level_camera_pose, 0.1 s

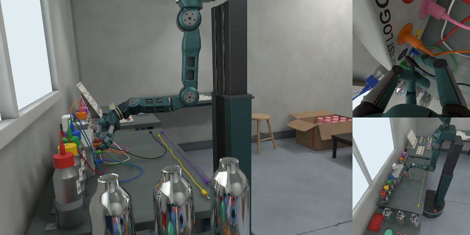R -347 349 1187, -31 73 -61, 93 37 -3, 27, tips 0 29 106, 16 9 153, -15 9 152. Base. Camera 447, -1 20 98, 100 5 0
R413587547469573439593537497027t500500500i500500500m500500500 B500500500

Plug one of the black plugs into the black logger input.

R416588547469573439593537497027t500499499
